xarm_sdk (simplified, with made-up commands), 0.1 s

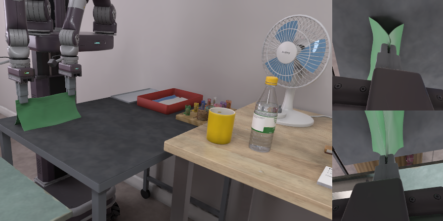R 289 -385 110, 0 0 -100, 100 0 0, 2. L 292 -185 110, 0 0 -100, 100 -2 0, 2. Base. Camera 1325 -857 421, -58 76 -30, 78 62 7
right.set_servo_cartesian([289.4, -384.7, 110.1, 180.0, -0.1, 89.9])
right.set_gripper_position(22)
left.set_servo_cartesian([291.7, -184.7, 109.6, 179.9, 0.2, 89.1])
left.set_gripper_position(22)
base.move(0.0, 0.0, 0.0)

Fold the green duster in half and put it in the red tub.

right.set_servo_cartesian([290.9, -384.9, 127.9, 180.3, -0.2, 89.9])
right.set_gripper_position(4)
left.set_servo_cartesian([293.5, -184.3, 128.4, 180.0, 0.1, 89.1])
left.set_gripper_position(0)
base.move(0.0, 0.1, 0.0)
